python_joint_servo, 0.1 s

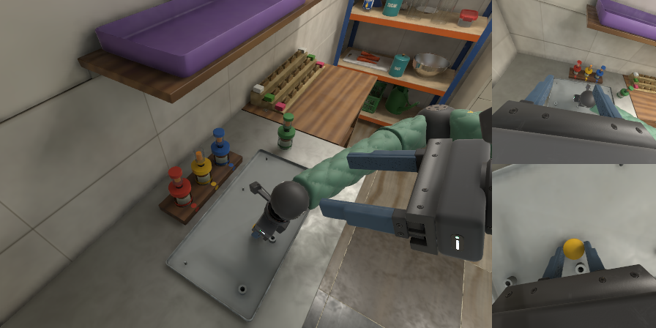R joints 58 38 -77 106 46 -80 66, 777 -113 37, 34 0 -94, 0 -100 0, 38. L joints 126 29 -109 141 51 -87 115, 605 7 487, 88 -3 -47, -3 -100 1, 75. Torso joints 762. Base. Camera 599 232 725, 37 -57 -73, -84 -54 -1
right.servo_j([1.014, 0.670, -1.347, 1.846, 0.794, -1.403, 1.159])
right.gripper.move(0.038)
left.servo_j([2.205, 0.514, -1.898, 2.459, 0.884, -1.524, 2.010])
left.gripper.move(0.075)
torso.move(0.762)
base.move(0.000, 0.000, 0.000)

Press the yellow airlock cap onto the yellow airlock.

right.servo_j([1.056, 0.666, -1.314, 1.820, 0.849, -1.430, 1.115])
right.gripper.move(0.030)
